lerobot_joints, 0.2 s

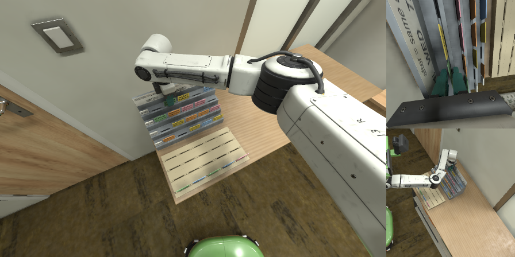R joints 7 77 -93 76 78 -84 -41, 898 267 138, 0 0 -100, -93 -37 1, 16. Torso joints 521. Base. Head -4 62. Camera 507 190 596, 47 -4 -88, -8 -100 0
{"j1.pos": 6.7, "j2.pos": 76.6, "j3.pos": -93.2, "j4.pos": 75.9, "j5.pos": 77.8, "j6.pos": -84.0, "j7.pos": -41.4, "grip.pos": 17, "t1.pos": 520.7, "forward.pos": 0.0, "left.pos": 0.0, "turn_left.pos": 0.0, "pan.pos": -4.3, "tilt.pos": 61.9}

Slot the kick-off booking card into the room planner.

{"j1.pos": 9.0, "j2.pos": 78.6, "j3.pos": -91.2, "j4.pos": 80.5, "j5.pos": 79.0, "j6.pos": -87.2, "j7.pos": -39.6, "grip.pos": 17, "t1.pos": 520.7, "forward.pos": -0.1, "left.pos": 0.0, "turn_left.pos": 0.0, "pan.pos": -4.4, "tilt.pos": 61.9}
